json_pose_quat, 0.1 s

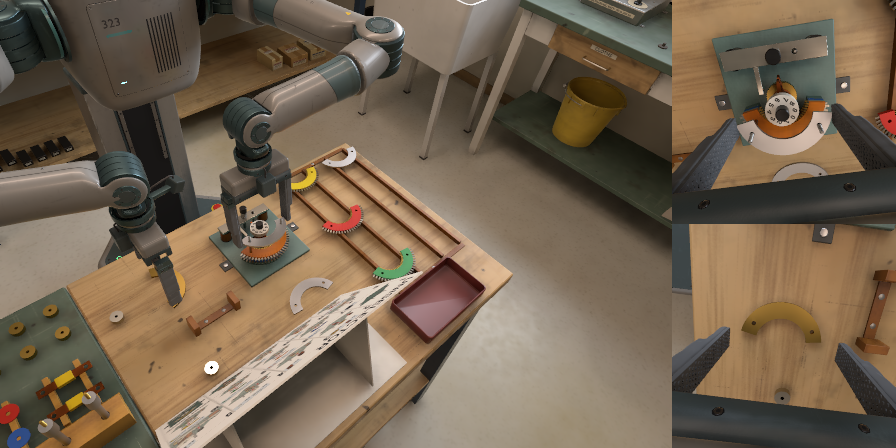R 500 -221 54, 0 0 -100, 100 -2 0, 128. L 542 2 79, 9 0 -100, 0 100 0, 113. Base. Camera 1067 -339 821, -44 48 -76, 66 75 9
{"right": {"position": [0.500, -0.221, 0.054], "rotation": [0.000, 0.714, 0.700, 0.001], "gripper": 0.128}, "left": {"position": [0.542, 0.002, 0.079], "rotation": [0.043, 0.000, 0.999, 0.001], "gripper": 0.113}, "base": [0.000, 0.000, 0.000]}

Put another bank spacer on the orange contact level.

{"left": {"position": [0.543, 0.003, 0.054], "rotation": [0.010, 0.001, 1.000, -0.001], "gripper": 0.107}}
